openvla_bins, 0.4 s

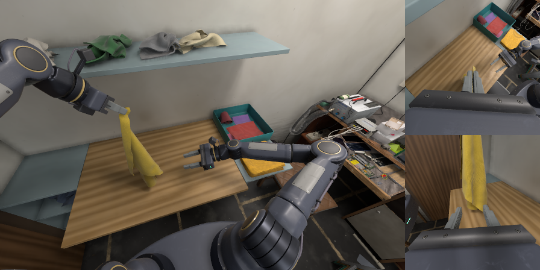R -73 119 675, -96 25 14, -10 -73 68, 50. L -261 -80 475, 33 22 92, 83 40 -39, 2. Base. Camera 1571, 0 -68 -73

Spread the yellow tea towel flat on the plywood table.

123 129 117 128 123 127 115 131 120 128 110 96 104 6 128 128 128
